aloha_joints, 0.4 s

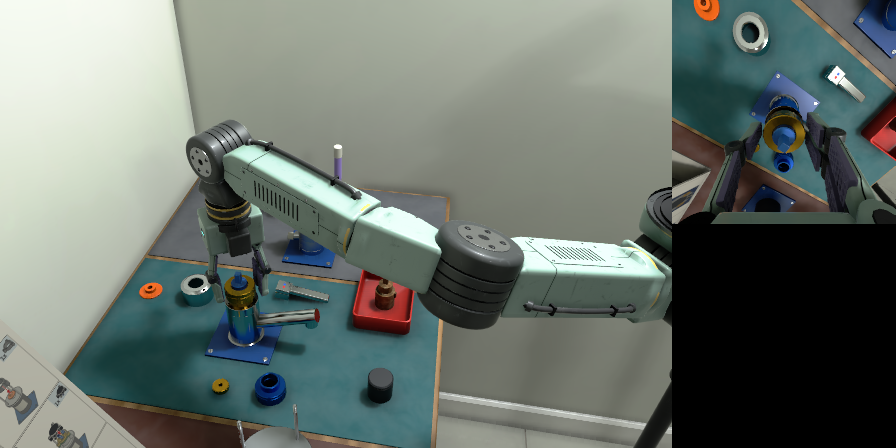R joints -50 109 95 66 -110 -93 -154, 826 173 943, 0 0 -100, -67 -74 0, 56. Torso joints 618. Camera 414 727 1583, 32 -73 -61, -92 -40 0
[-0.876, 1.910, 1.653, 1.155, -1.916, -1.629, -2.680, 0.46, 0.618]

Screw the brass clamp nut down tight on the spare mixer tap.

[-0.874, 1.907, 1.650, 1.149, -1.914, -1.634, -2.660, 0.37, 0.618]
